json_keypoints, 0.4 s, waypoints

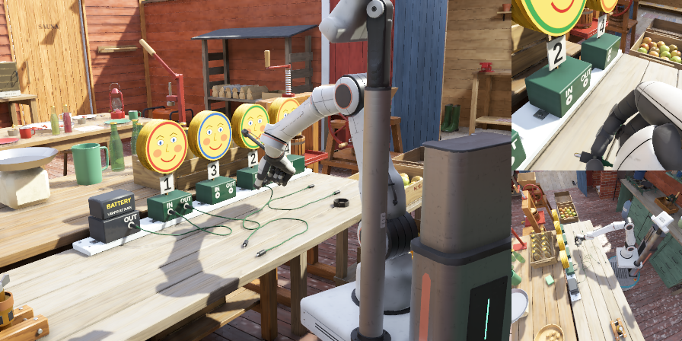R 733 -29 68, 40 23 -89, 47 -88 -2, 0, tips 25 51 154, 27 77 157, 9 64 89, -14 61 79, -31 59 72. Base. Camera -825 866 609, 84 -47 -26, -50 -87 -3
{"arm": {"points": [685.4, -56.8, 174.9, 728.6, -20.1, 68.6, 738.1, -37.7, 68.3], "thumb": [25.1, 50.7, 154.4], "index": [27.4, 77.0, 156.7], "middle": [9.0, 63.6, 89.2], "ring": [-14.2, 60.8, 79.1], "little": [-31.4, 59.3, 72.0]}, "base": [0.0, 0.0, 0.000]}

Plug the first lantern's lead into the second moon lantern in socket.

{"arm": {"points": [737.1, -114.4, 158.6, 786.1, -85.5, 52.5, 792.9, -104.3, 52.3], "thumb": [26.6, 60.5, 150.1], "index": [28.4, 68.2, 152.3], "middle": [9.1, 63.7, 89.2], "ring": [-14.8, 60.5, 79.4], "little": [-30.3, 59.5, 72.0]}, "base": [0.2, 0.0, 0.000]}
